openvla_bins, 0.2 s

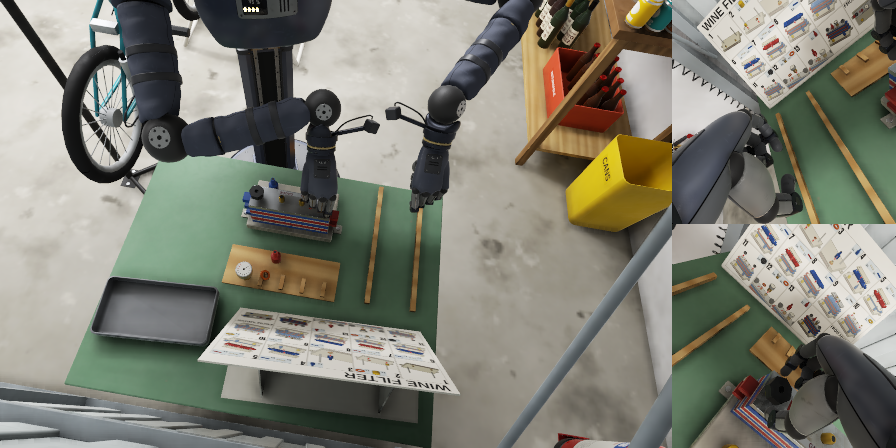R -24 -49 935, -7 43 90, 2 90 -43, 26, tips 15 18 124, 16 75 125, 6 43 74, -10 40 65, -21 39 59. L 175 -61 935, -8 43 90, 13 -89 44, 17, tips 17 -24 106, 17 -69 107, 6 -43 74, -9 -40 66, -22 -39 59. Camera 1751, 8 -43 -90

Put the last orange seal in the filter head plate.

128 128 128 128 128 128 60 128 126 128 128 131 128 128 129 129 128 129 129 128 128 129 128 128 128 128 128 128 47 128 128 128 128 128 128 128 128 128 128 128 128 128 128 128
